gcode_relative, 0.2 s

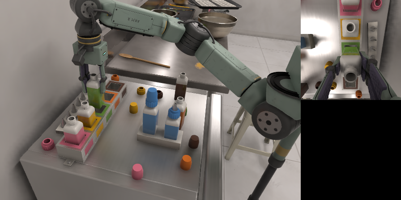R 783 29 140, 0 0 -100, 100 1 0, 41. Base. Camera 466 581 538, 19 -79 -58, -96 -26 5

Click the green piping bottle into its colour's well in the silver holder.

G91 G1 X-1.3 Y-0.1 Z-7.4 A0.0 B0.0 C0.0 S30.3
